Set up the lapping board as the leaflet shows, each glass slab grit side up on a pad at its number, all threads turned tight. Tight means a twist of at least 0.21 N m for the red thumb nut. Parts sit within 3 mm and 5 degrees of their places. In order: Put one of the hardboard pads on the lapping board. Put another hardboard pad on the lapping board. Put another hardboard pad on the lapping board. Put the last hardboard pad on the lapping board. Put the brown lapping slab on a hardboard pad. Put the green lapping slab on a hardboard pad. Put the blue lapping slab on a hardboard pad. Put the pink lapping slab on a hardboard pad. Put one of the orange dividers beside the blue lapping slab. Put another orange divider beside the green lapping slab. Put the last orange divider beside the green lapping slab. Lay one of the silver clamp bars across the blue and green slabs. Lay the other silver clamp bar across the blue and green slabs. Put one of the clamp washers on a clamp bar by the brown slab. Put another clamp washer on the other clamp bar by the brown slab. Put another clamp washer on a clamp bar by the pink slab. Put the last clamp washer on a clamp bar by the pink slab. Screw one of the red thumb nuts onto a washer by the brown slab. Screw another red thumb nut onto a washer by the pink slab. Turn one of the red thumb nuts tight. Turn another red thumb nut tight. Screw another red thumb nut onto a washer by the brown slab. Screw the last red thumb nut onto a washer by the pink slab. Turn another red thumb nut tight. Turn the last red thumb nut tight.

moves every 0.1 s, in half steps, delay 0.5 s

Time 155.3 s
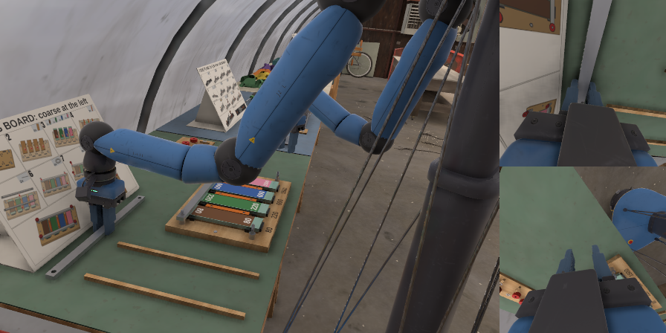C522 R546611564499600501570502428036e601577510 L427631450501600500597499475019e504570428

L500486500
L500470500501500503500
L505444503
L518422508
L548418520501500503500
L577430531
L599456539503500504500
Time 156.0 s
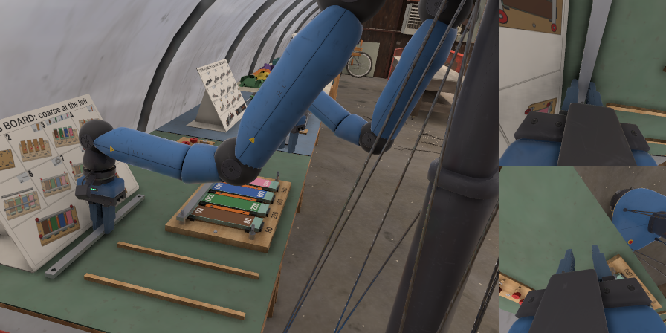C522 R546611564499600501570501428036e601577510 L427628450500600500597500475019e504571428

L613480544
L616496546503500502500
L616500546
L616500546504502500500
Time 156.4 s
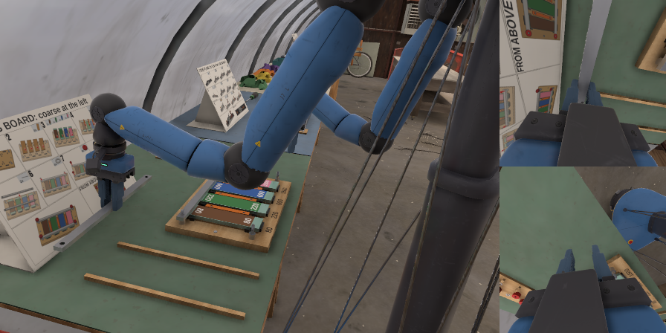C522 R546611564499600501570501428036e601577510 L437612454497600501597503475019e511574428

L616500546504502500500
L618500547
L618500547504500497500
L618500547505500496500
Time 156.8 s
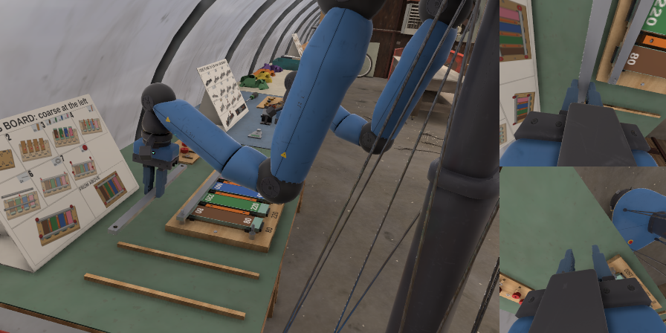C522 R546611564499600501570501428036e601577510 L461610464495600502597506476019e529578425

L617498544
L617498544503500495500
L616500546
L606500543503502495500
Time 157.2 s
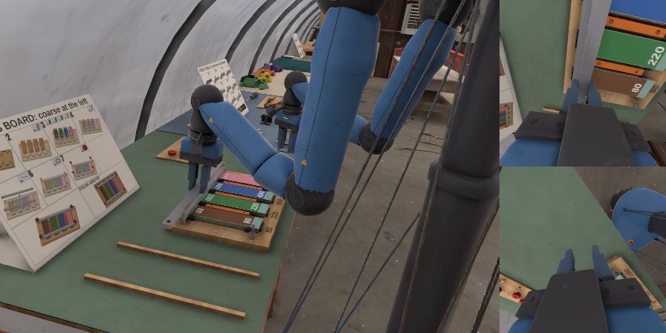C522 R546611564499600501570502428036e601577510 L486610474494600505597507475019e542580418

L594502536
L564510524500500496500
L536520513497500496500
L516522504495500497500
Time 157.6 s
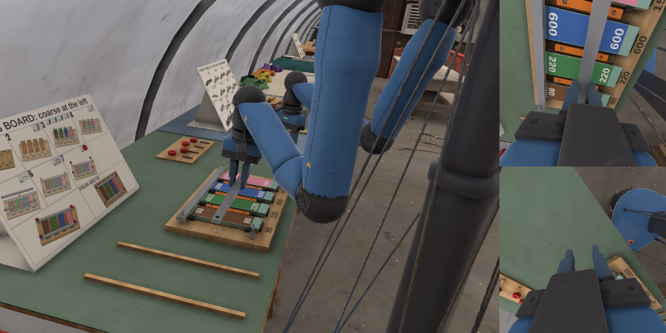C522 R546611564499600501570502428036e601577510 L512610484496600506597505476019e545580413

L504518500492500498500
L501514498492500498500
L501510498494500499500
L501506498
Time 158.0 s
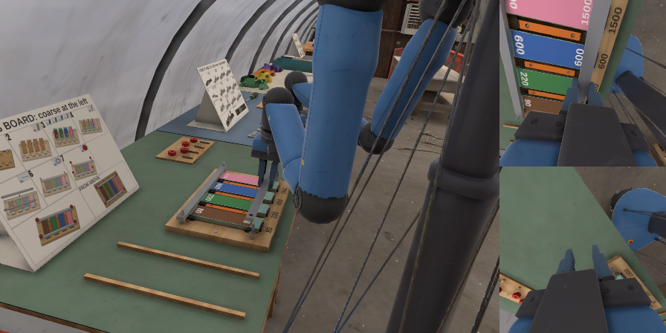C522 R546611564499600501570502428036e601577510 L526612490498600506597503475019e543580413

hold
hold
hold
hold
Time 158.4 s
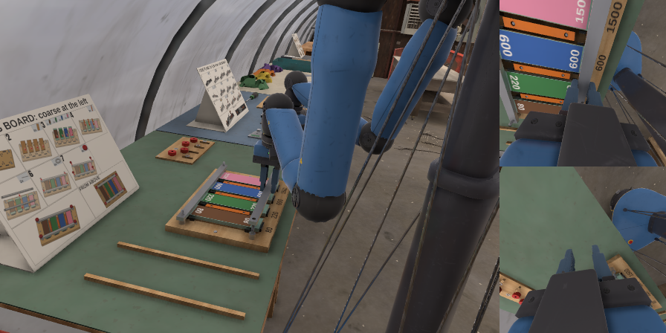C522 R546611564499600501570502428036e601577510 L527616490500600501597500475019e543580414

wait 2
L500500500
L500504500498500499500
L500508500
L500508500
L501508498
L501508498
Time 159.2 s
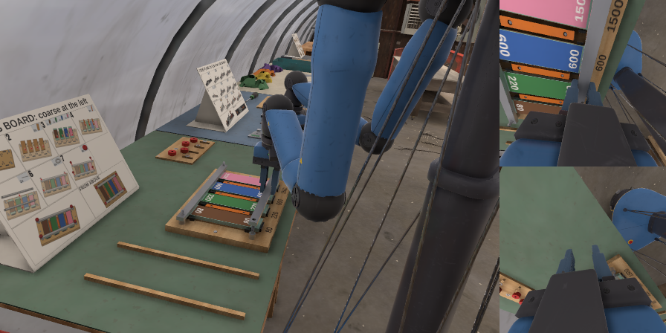C522 R546611564499600501570502428036e601577510 L527616490500600500597500475019e543580414

L500510500
L500510500
L500508500
L500508500
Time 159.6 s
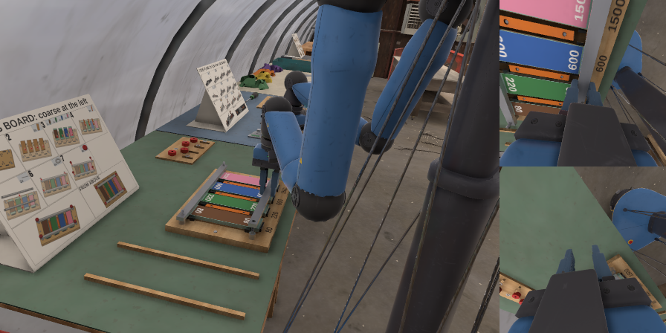C522 R546611564499600501570502428036e601577510 L527618490500600499597500475019e543580414

L500508500
L500508500
L500508500
L500506500
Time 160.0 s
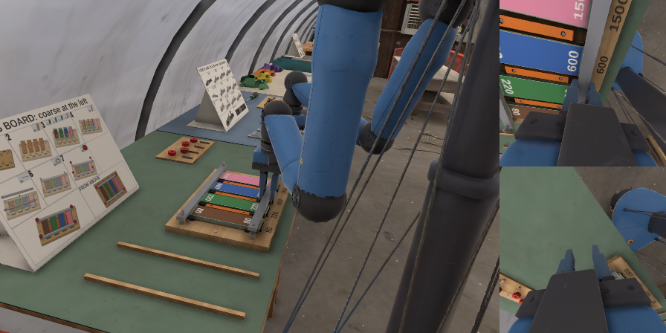C522 R546611564499600501570502428036e601577510 L527621490500600499597500475019e543580414

hold
L501502498
hold
hold
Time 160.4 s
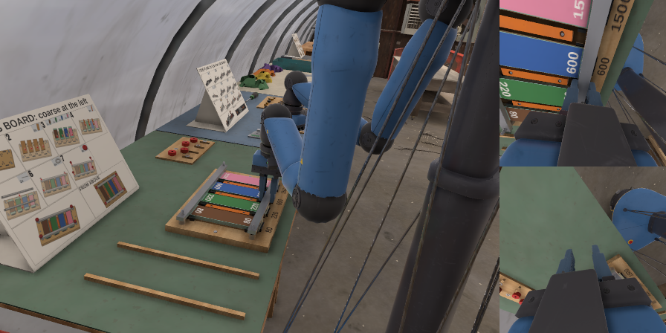C522 R546611564499600501570502428036e601577510 L527623490500600499597500475019e543580413

L500498500
hold
hold
hold
L500500500500500500513
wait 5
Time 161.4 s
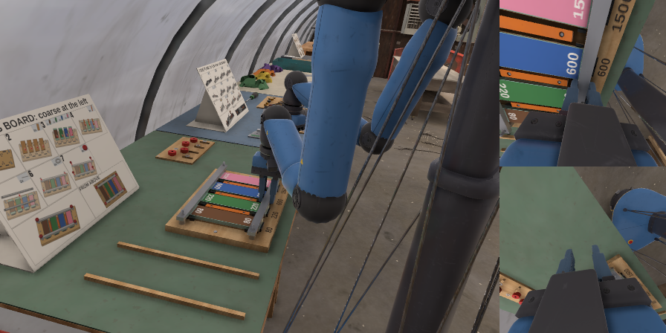C522 R546611564499600501570502428036e601577510 L527623490500600500597500475019e543580413

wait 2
L500488500504500500500
L498472499508500502500
L485452494508494502500
L464440487503486502500
L430454473502472501500
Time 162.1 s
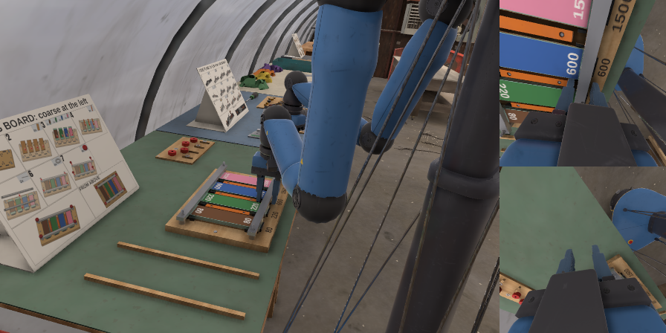C522 R546611564499600501570502428036e601577510 L527623490500600500597500475032e543580413

L400478463502460501500
L386494455501454503500
L386500455501454503500
L397502459499458502500
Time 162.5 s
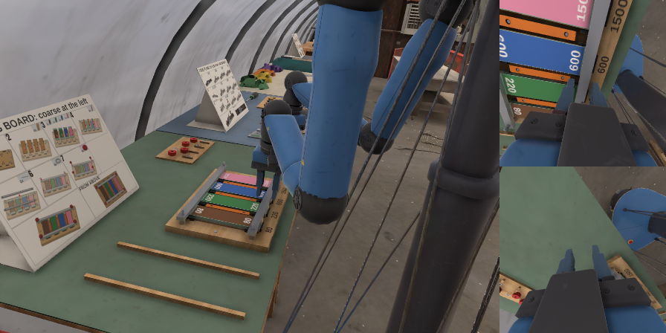C522 R546611564499600501570502428036e601577510 L524616489499600505598502479032e544580412

L412500465499464502500
L437500474499474502500
L462500486498484499500
L483500493498492499500
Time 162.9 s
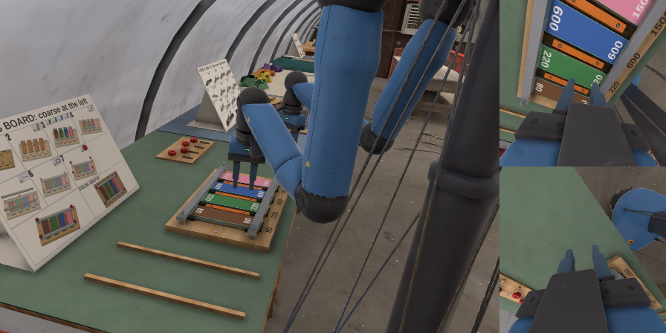C522 R546611564499600501570502428036e601577510 L503611481497600505600503508032e544580414

L495500497
hold
hold
B500499502
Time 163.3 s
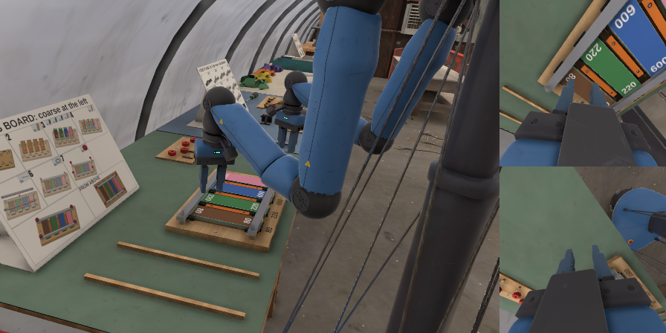C522 R546611564499600501570502428036e601577510 L486611474496600505595502531032e541580418

B500497508
B499493517
B499489527
B499485536
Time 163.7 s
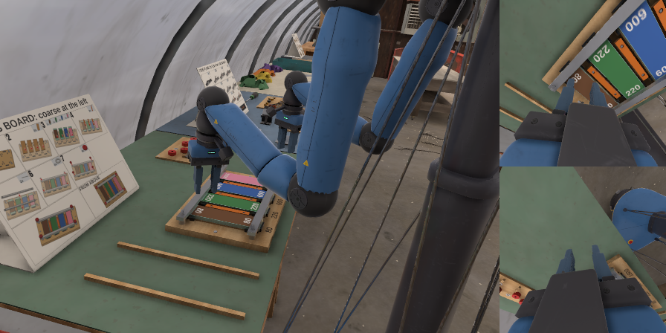C522 R546611564499600501570502428036e601577510 L485611473496600504594502533032e541580419

B499482544
B498479551
B498476558
B499473564
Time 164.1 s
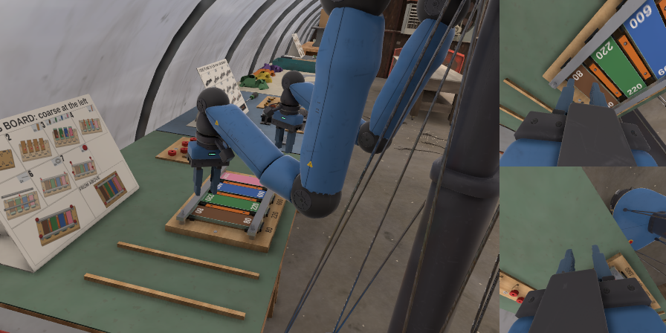C522 R542611563499600501573502432036e600577512 L485611470496600504593502538032e544580418

B499471570
B499470574
B499469577
B499467579
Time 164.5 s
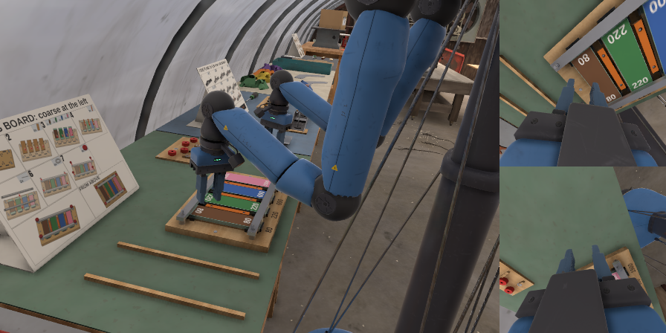C522 R531611560499600501583502444036e596577519 L489611459496600503586502551032e555580417

B499467581
B499467580
B499468579
B498468577
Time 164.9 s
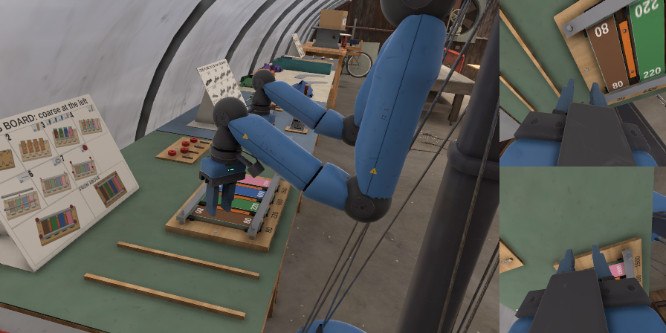C522 R515611553498600500593502464036e588577527 L497611445495600502572502569032e571580418

B499470574
B499472569
B499474564
B498476558
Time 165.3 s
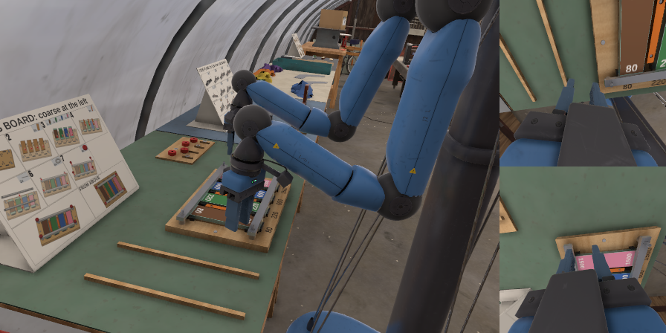C522 R501611541498600500599502487036e577577533 L509611432494600501553502585032e587580424

B499479550
B499483543
B499486535
B499489526
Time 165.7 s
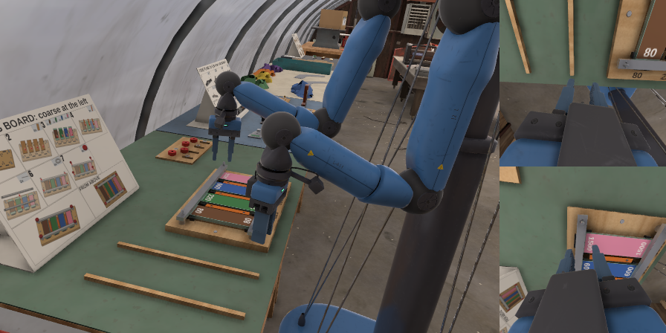C522 R490611527499600500600502509036e567577536 L522611423494600500534502594032e600580432

B499493517
B499497508
hold
hold
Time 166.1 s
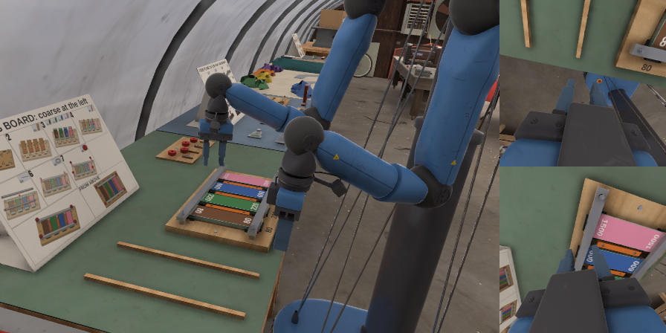C522 R486611518499600499598502522036e560577537 L531611419495600499521502598032e607580438

hold
hold
hold
R495502513500498500496
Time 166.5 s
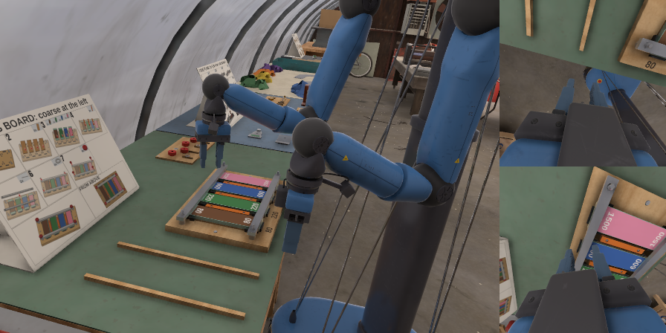C522 R485611516499600499597502525036e559577537 L534611418495600499518502598032e609580440

R486504529500496500500
R474508554500492500500
R463510578500488500500
R454514600500486500500
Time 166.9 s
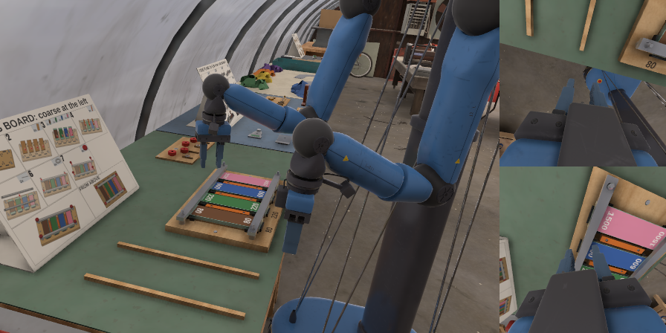C522 R485611516499600499597502525036e559577537 L534611418495600499518502598032e609580440

R447516612502484501500
R448516615503482499500
R445516616503482499500
R445516616502484501500
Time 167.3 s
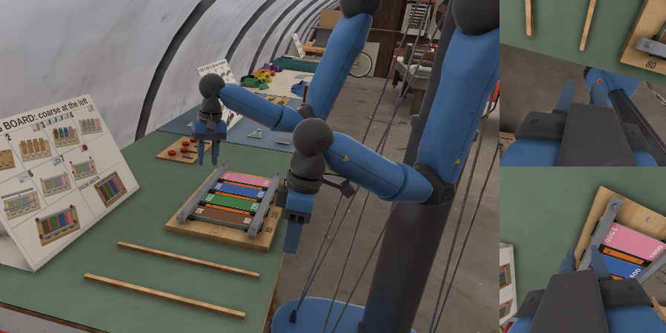C522 R480613527499600499595501531032e556576540 L534611418495600499518502598032e609580440

R447516617502484501500
R447516617502482501500
R446516614502482501500
R449514604502484501500
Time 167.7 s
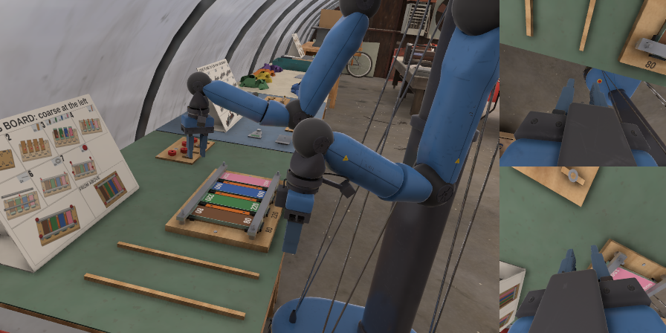C522 R468617552500600499590500543032e546573546 L534611418495600499518502598032e609580440

R457510590502488501500
R470506563502490501500
R482504536
R491500516502498501500
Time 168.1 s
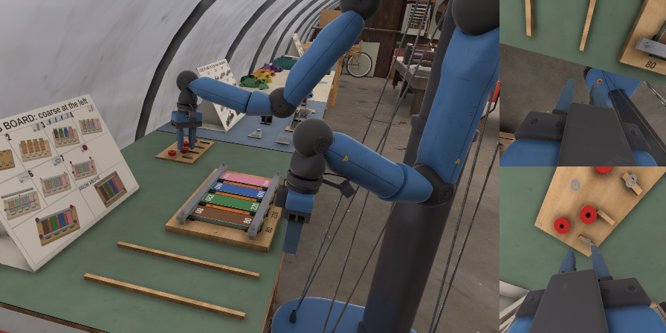C522 R456621577500600499584500554032e533565557 L534611418495600499518502598032e609580440

hold
hold
R501500498500500500500
R500500500
